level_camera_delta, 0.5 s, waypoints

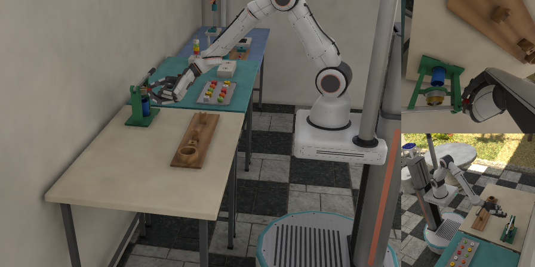R -219 704 1819, -99 3 16, -5 86 -50, 7, tips 21 54 175, 34 82 178, 8 82 177, -14 61 79, -31 60 72. Camera 875, -1 45 89, 100 1 0

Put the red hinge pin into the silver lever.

R492500502500500500493t501522492i497486495m500489495r500500500l501500500
